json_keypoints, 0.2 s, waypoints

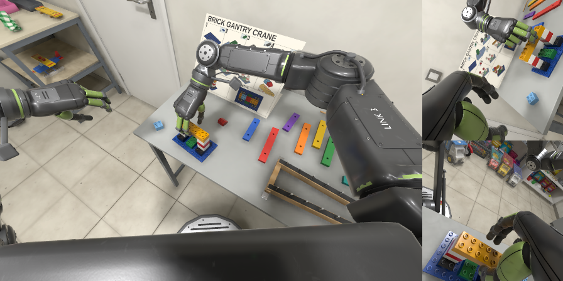R 434 40 916, -1 1 -100, -71 70 1, 42, tips 15 18 124, 24 75 125, 7 75 125, -10 40 64, -22 40 57. L 428 307 1007, 46 -10 -88, -38 88 -29, 44, tips 15 -17 124, 24 -76 125, 6 -77 125, -10 -40 66, -21 -39 59. Base. Head -3 57. Camera 92 -1 1356, 54 -3 -84, -5 -100 0
{"right": {"points": [434.8, 39.1, 1035.7, 456.0, 18.4, 915.4, 412.1, 61.6, 916.0], "thumb": [14.7, 18.4, 124.2], "index": [24.2, 75.0, 125.0], "middle": [6.9, 75.0, 124.6], "ring": [-9.9, 40.4, 63.6], "little": [-21.6, 40.0, 57.2]}, "left": {"points": [373.3, 318.0, 1112.9, 415.9, 334.7, 997.4, 440.4, 278.5, 1016.1], "thumb": [15.0, -17.4, 124.2], "index": [24.1, -76.4, 125.5], "middle": [6.1, -76.7, 125.0], "ring": [-9.7, -40.2, 65.9], "little": [-21.2, -38.7, 59.5]}, "base": [0.0, 0.0, 0.000], "head": [-0.051, 0.999]}

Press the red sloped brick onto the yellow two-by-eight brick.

{"right": {"points": [451.0, 28.9, 1049.6, 464.0, 1.5, 929.2, 427.5, 52.9, 930.1], "thumb": [14.7, 17.1, 124.2], "index": [23.2, 75.9, 125.0], "middle": [6.9, 75.1, 124.6], "ring": [-9.9, 40.4, 65.7], "little": [-20.6, 38.9, 59.2]}, "left": {"points": [373.1, 317.7, 1113.0, 415.6, 334.6, 997.5, 440.2, 278.1, 1016.2], "thumb": [15.4, -18.1, 124.3], "index": [24.1, -75.8, 125.3], "ring": [-9.8, -40.3, 65.6], "little": [-20.9, -38.8, 59.1]}, "base": [0.1, 0.0, 0.000], "head": [-0.049, 0.999]}
